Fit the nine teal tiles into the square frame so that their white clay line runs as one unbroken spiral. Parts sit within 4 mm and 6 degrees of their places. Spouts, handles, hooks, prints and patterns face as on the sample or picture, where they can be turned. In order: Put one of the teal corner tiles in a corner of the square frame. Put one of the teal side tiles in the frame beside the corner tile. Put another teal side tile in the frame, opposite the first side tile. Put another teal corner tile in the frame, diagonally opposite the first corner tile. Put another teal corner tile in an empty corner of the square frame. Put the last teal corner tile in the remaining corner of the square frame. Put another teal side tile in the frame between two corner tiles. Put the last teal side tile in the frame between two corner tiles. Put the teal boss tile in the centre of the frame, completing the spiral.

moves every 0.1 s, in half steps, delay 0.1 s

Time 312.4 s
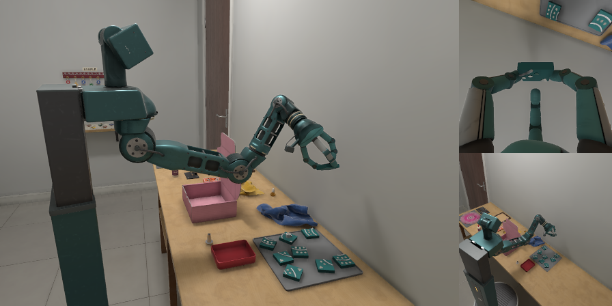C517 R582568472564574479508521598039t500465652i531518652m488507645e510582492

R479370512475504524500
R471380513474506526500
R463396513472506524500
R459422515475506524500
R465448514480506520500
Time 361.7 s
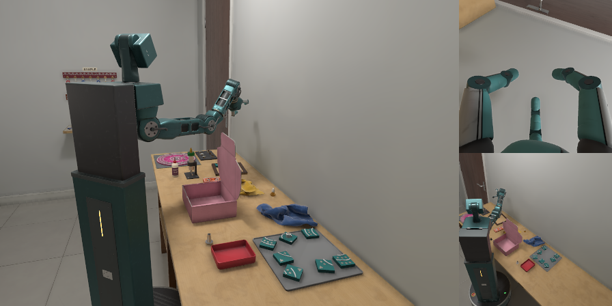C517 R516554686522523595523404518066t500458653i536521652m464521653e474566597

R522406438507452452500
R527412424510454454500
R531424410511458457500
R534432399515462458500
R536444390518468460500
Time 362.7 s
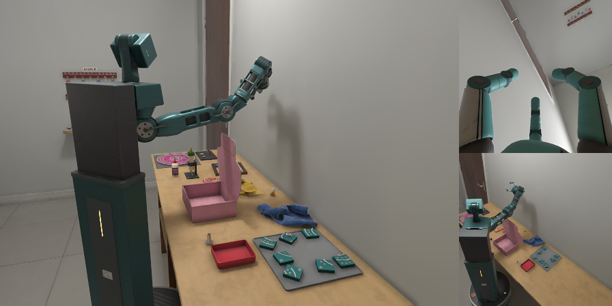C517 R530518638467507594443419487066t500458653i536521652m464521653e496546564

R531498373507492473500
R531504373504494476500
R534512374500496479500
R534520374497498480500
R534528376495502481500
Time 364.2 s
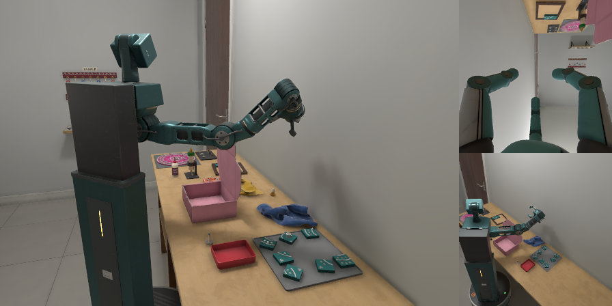C517 R553549544483534592411454501066t500458653i536521652m464521653e498562507

R497598416481520491500
R492600419479520493500
R489602424479520498500
R485604425477520500500
R484604426476520503500
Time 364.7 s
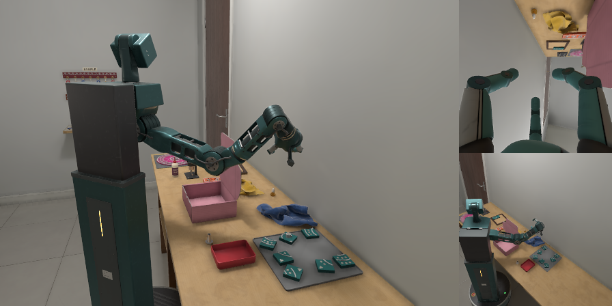C517 R553575521502549587411462524066t500458653i536521652m464521653e491583497

R480606427474520505500
R481606431473522507500
R481606433472522510500
R479608433472522510500
R479608433472522510500
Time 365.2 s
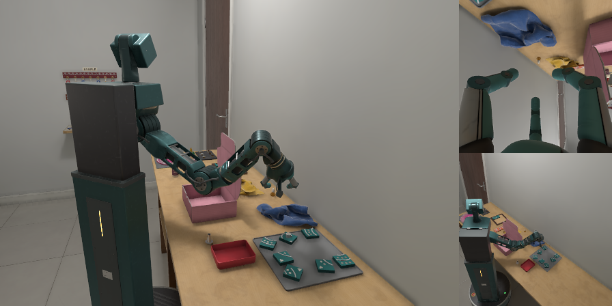C517 R548604501514569571420466549066t500458653i536521652m464521653e482600495

R478606436472522510500
R476596442472520510500
R475584449474518511500
R479564460478514510500
R482546472483508507500
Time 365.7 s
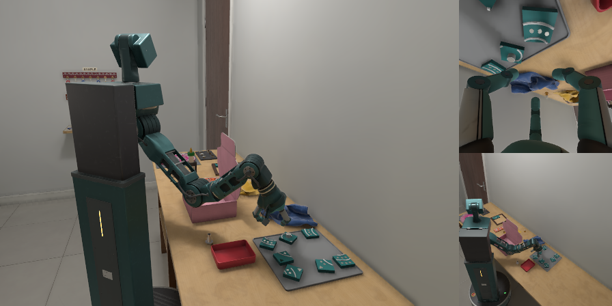C517 R542631484519585549434474570066t500458653i536521652m464521653e473613498

R490526486490504503500
hold
hold
R500498500
hold
R500504500
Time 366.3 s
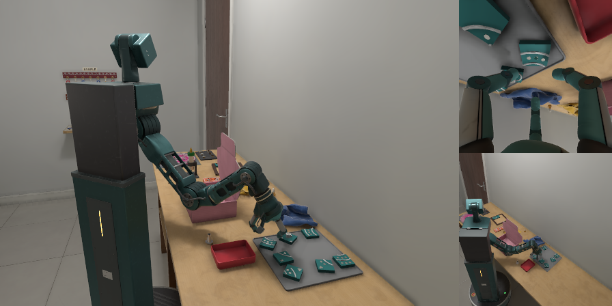C517 R540637480518589542438478575066t500458653i536521652m464521653e471616499

R500508500
hold
R500502500
hold
hold
R500514500
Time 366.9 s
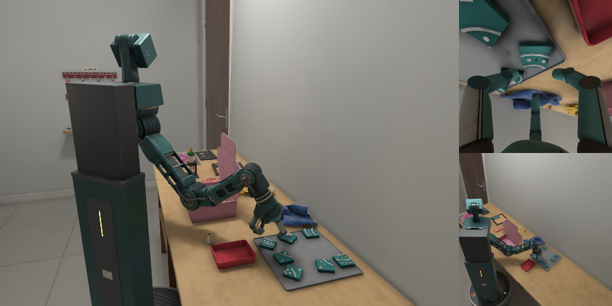C517 R540639480518589542438478575066t500458653i536521652m464521653e470617500

R501526502
R501532502
R500528500500502500500
R500522500
R500512500
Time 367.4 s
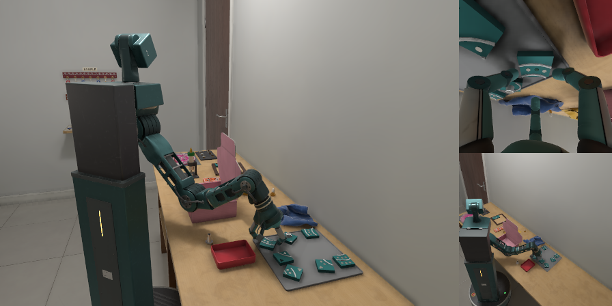C517 R540645480518589542438477575066t500458653i536521652m464521653e469619501

R500506500
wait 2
Rt500503500i498499500m503498500
Rt500508500i493496500m508496500
Rt500502500i499499500m502499499
Rt500506499i493496499m507496498
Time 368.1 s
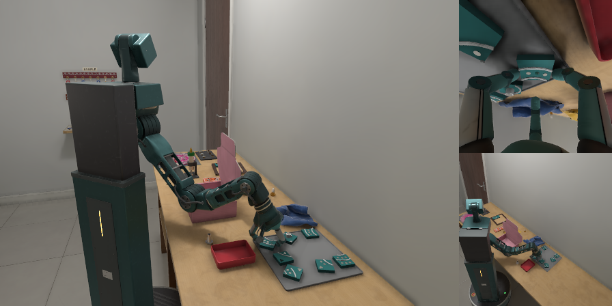C517 R540646480518589541438477575061t500461653i534520652m466519653e468619501

Rt500511496i486492495m514492495
Rt500518494i478487492m521488492
R500498500t500516495
R500488500t500517495i479488492m511494496
R500476500m504498499
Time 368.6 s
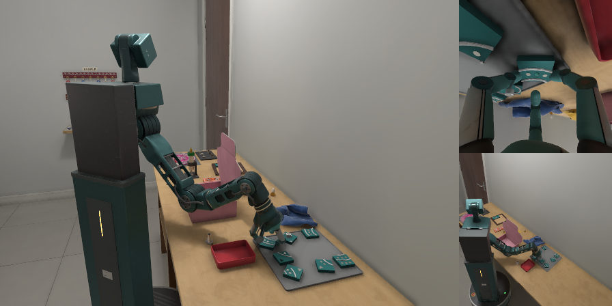C517 R540646480518589542438477575041t500465652i530517652m486508646e468619501

R500464500m501500501
R500458500
R500470500
hold
hold
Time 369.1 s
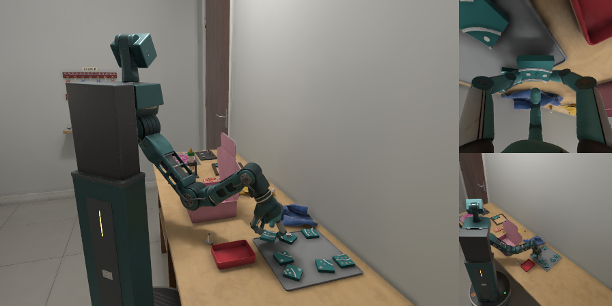C517 R540638480518589541438478575039t500465652i530517652m489506646e471617500

hold
R515468510501496504500
R533434520504492507500
R545404529503488512500
R549392536504488513500
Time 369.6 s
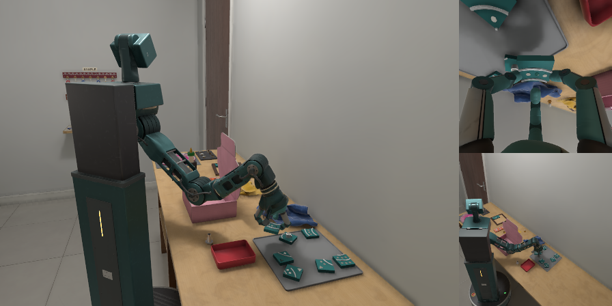C517 R544629483513589544436474573039t500465652i530517652m489506646e475611499

R551380542501488512500
R548380547499488511500
R545380550496490509500
R542380555496492507500
R536382561491492505500
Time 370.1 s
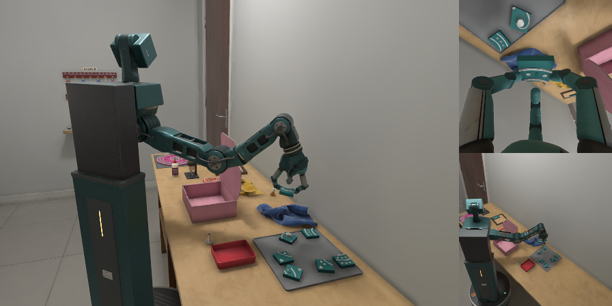C517 R557598495499590544432467566039t500465652i530517652m489506646e493581501

R531384568485492504500
R524390580473492501500
R519396590465492499500
R511408601453492496500
R505416609448492492500
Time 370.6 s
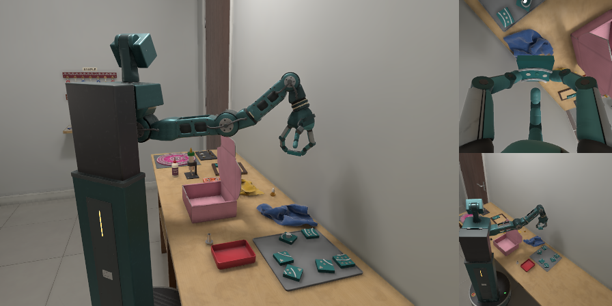C517 R563570514495597523428480567039t500465652i530517652m489506646e501551518

R495426618445494488500
R486436620446496486500
R474450623455496488500
R464460626462496490500
R461474627471494492500
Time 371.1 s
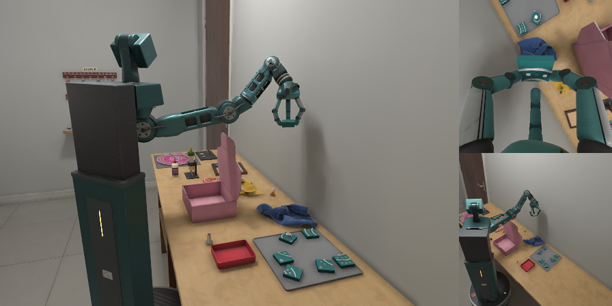C517 R560552545505597478425519563038t500465652i530517652m489506646e499545553

R459488628478492494500
R459504628483490498500
R459518628487488499500
R462532625494486500500
R461544623499486498500
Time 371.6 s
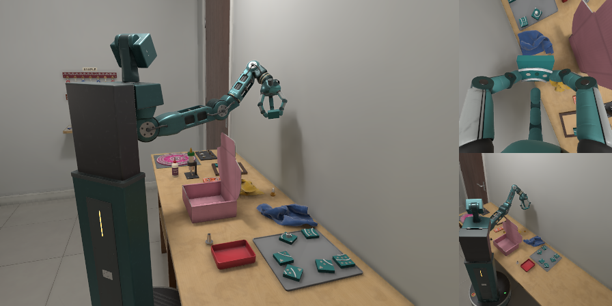C517 R550552578512592462421532552038t500465652i530517652m489506646e488547579

R462556616507488494500
R461564613512488492500
R461570606517488493500
R459576601519486495500
R458582595520486497500
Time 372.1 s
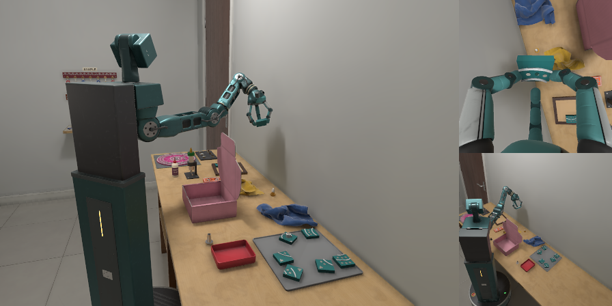C517 R540568609522594472417533545038t500465652i530517652m489506646e477558594

R455586591521488500500
R454588588524490504500
R453590584524490506500
R452594580525490508500
R449596577525490510500
